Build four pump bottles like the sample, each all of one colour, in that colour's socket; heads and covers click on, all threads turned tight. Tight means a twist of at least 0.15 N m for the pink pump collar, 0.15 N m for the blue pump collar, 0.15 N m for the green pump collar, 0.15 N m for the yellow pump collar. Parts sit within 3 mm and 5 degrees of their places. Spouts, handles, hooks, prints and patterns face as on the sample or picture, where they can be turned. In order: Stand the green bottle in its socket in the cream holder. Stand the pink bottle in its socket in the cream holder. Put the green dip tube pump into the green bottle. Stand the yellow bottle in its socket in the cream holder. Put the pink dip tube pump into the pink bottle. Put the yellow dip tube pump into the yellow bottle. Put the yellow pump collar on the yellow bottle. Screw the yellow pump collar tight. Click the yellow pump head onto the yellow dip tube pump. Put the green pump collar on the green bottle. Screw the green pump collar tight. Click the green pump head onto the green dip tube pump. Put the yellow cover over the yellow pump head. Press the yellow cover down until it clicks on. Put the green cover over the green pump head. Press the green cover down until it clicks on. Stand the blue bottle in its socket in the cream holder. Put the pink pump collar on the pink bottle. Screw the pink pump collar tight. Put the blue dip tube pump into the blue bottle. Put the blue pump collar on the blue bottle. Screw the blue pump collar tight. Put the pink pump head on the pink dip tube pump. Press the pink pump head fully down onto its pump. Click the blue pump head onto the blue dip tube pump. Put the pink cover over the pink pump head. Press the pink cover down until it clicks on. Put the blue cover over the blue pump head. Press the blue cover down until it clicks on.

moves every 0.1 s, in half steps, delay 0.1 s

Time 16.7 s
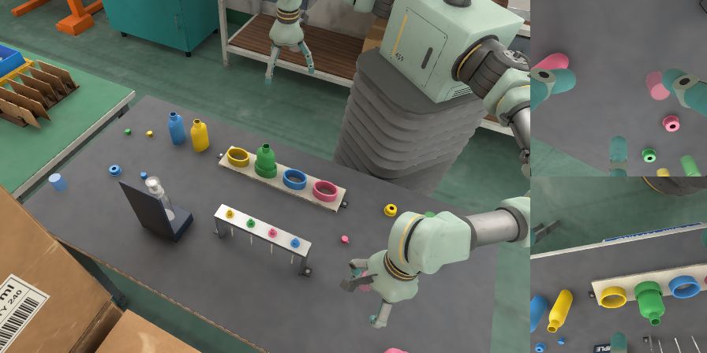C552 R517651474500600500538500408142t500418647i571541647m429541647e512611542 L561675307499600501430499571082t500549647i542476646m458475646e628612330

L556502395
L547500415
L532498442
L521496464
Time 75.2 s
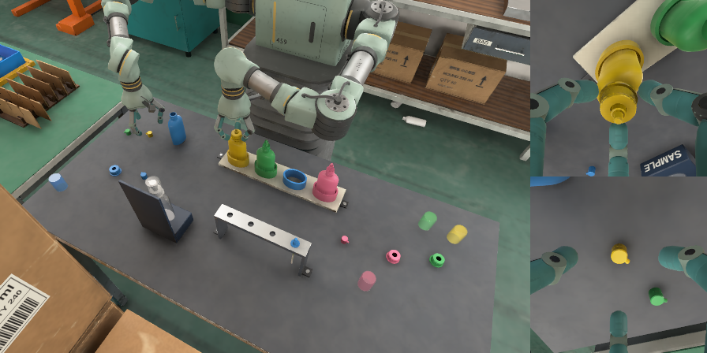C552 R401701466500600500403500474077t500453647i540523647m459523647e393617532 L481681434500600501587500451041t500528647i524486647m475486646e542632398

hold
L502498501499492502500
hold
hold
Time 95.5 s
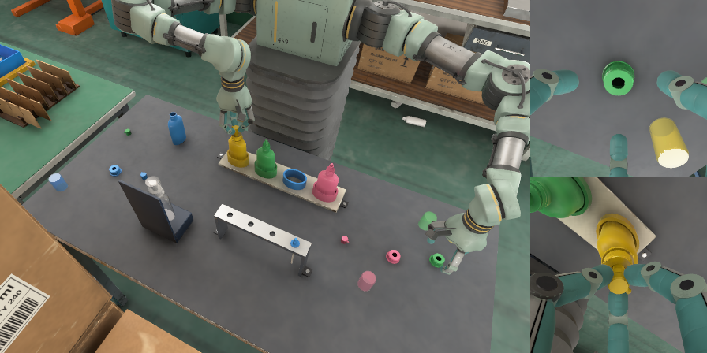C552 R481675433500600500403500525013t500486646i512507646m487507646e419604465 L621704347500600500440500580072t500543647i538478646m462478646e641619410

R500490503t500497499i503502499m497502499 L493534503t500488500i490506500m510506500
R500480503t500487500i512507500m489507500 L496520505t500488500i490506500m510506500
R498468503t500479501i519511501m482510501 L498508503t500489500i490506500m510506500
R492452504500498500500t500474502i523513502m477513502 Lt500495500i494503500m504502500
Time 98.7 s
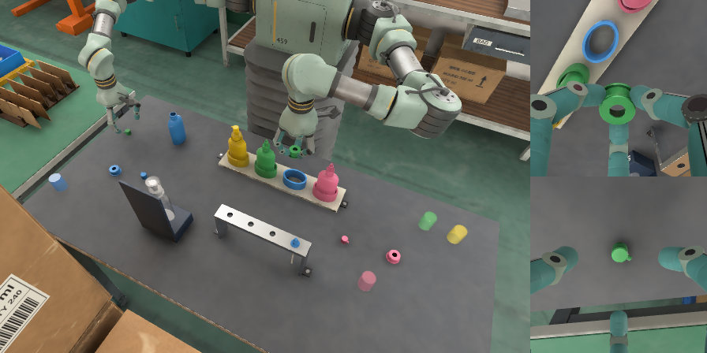C552 R381701469500600500410500456077t500453647i540523647m460523647e393616534 L518665407501600500576499435025t500519646i518490645m482490645e581619388

L424480581502434501500
L443492562500452503500
L465504541500468503500
L484508523499480502500
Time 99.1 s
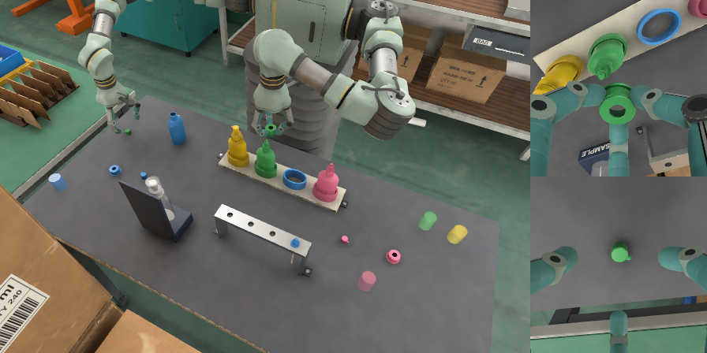C552 R381701469500600500410500456077t500453647i540523647m460523647e393616534 L505662421500600500595500468025t500519646i518490645m482490645e564622390

L496506509
hold
L502498501502500501500
hold
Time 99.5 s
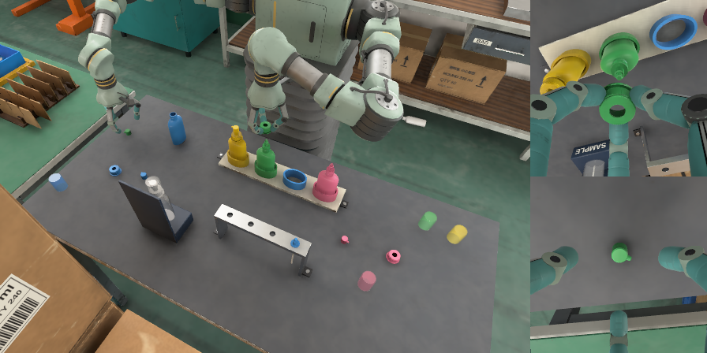C552 R381701468500600500410500456077t500453647i540523647m460523647e393616534 L503663422500600500597500474025t500519646i518490645m482490645e562623390

hold
hold
L504498501
R507496500 L506498499
L508500499
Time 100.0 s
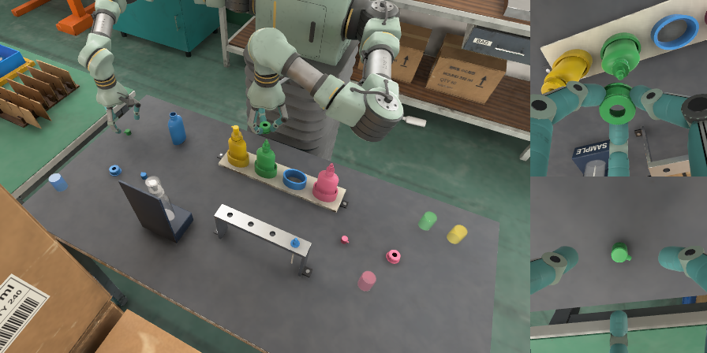C552 R381701469500600500410500456077t500453647i540523647m460523647e393616534 L503663423500600500597500474025t500519646i518490645m482490645e563623390

hold
hold
hold
hold
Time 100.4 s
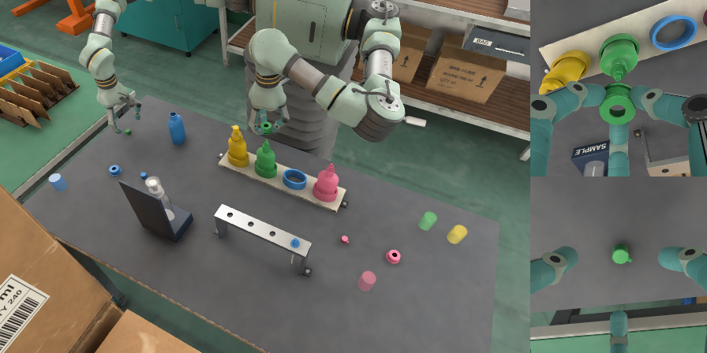C552 R382701468500600500410500456077t500453647i540523647m460523647e393616534 L504663422500600500597500474025t500519646i518490645m482490645e563624390

L502506501
L504520501
L504544501
L504562501
L504570501
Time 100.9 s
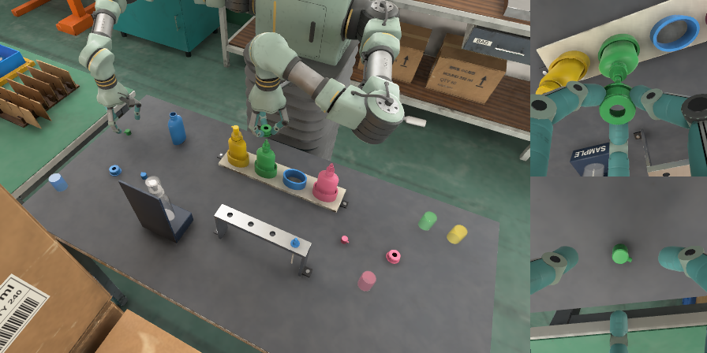C552 R382701468500600500410500456077t500453647i540523647m460523647e393616534 L504667422500600500597500474025t500519646i518490645m482490645e564626390

L504566501
L504554501
L503540502498506499500
L502522501498530499500
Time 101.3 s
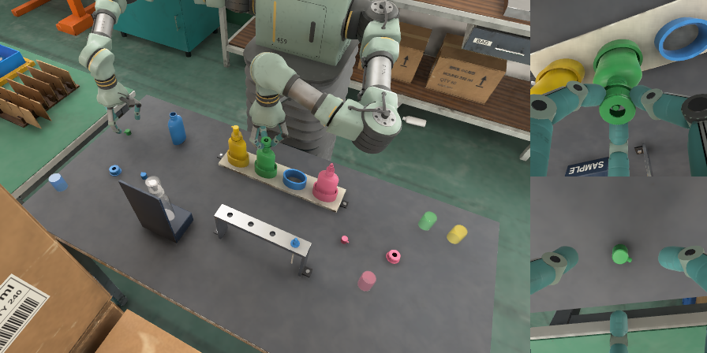C552 R382701468500600500410500456077t500453647i540523647m460523647e393616534 L504678422500600500597500474025t500519646i518490645m482490645e565634391

L502508501500560500500
L503502500500598500500
L502502497500626500500
L502502497500644500500
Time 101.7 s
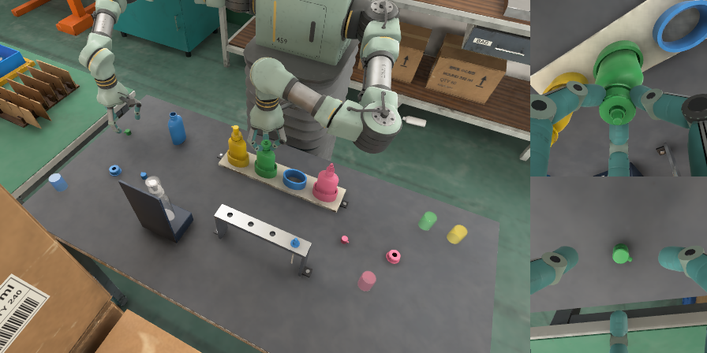C552 R382701469500600499410500456077t500453647i540523647m460523647e393616534 L504681422500600500585500447024t500519645i518489645m482490645e566633391

R503496500 L502502497500650500500
L501502498500650500500
L501502498500650500500
L501502498500650500500
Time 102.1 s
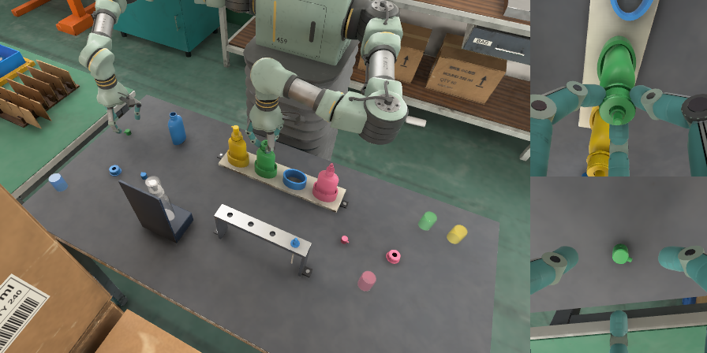C552 R382701468500600500410500456077t500453647i540523647m460523647e393616534 L504681422500600500515500401024t500519645i518489645m482490645e566624390

L501502498500652500500
L500502500500652500500
L502502501500652500500
L502502501500650500500
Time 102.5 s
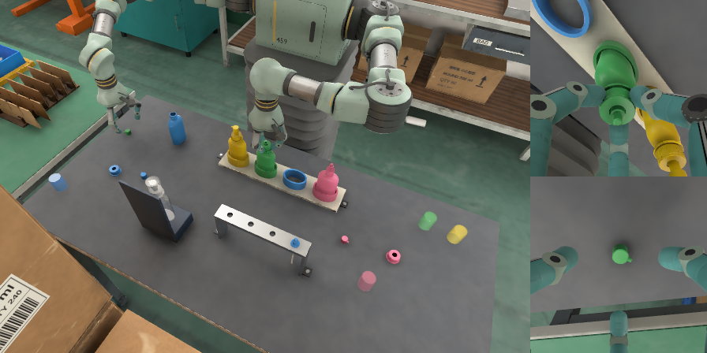C552 R382701468500600500410500456077t500453647i540523647m460523647e393616534 L503681422500600500432500427024t500519645i518489645m482490645e566616390

L502502501500650500500
L502502501500650500500m514506494
L502502501500652500500
L503502502500652500500
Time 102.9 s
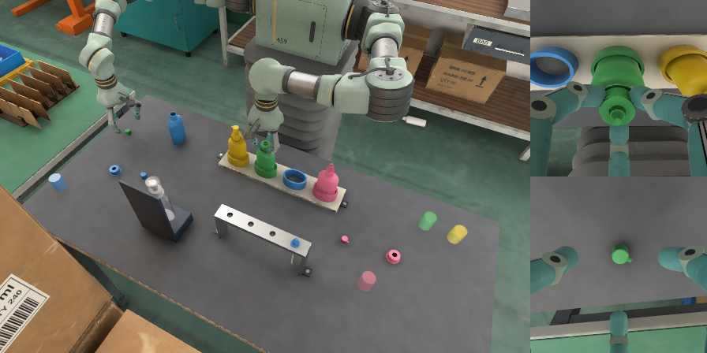C552 R382701468500600500410500456077t500453647i540523647m460523647e393616534 L503681422500600500400500507024t500519645i518489645m482490645e565609391

L503502502500652500500
L503502502500652500500
L503502502500652500500
L503502502500652500500
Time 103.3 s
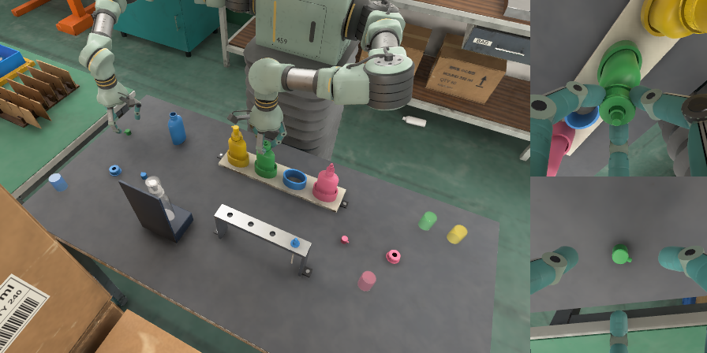C552 R382701468500600500410500456077t500453647i540523647m460523647e393616534 L503681422500600500443500582024t500519645i518489645m482490645e563602392

L504502501500650500500
L504502501500650500500
L506502502500652500500
L504502501500652500500
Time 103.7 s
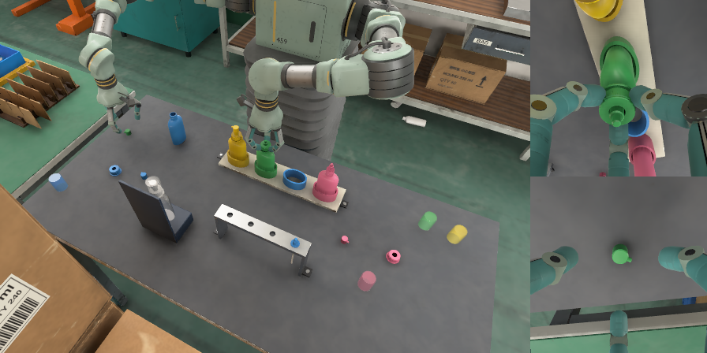C552 R382701468500600500410500456077t500453647i540523647m460523647e393616534 L503681422500600500528500596024t500519645i518489645m482490645e562597393

L504502501500648500500
L504502498500630500500
L503502500500606500500
L503502500500568500500i487510493
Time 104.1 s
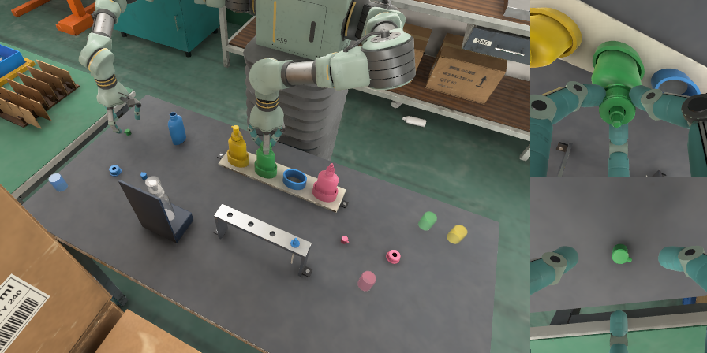C552 R382701468500600500410500456077t500453647i540523647m460523647e393616534 L504682422500600500591500540024t500519645i518489645m482490645e561593395

hold
hold
hold
hold
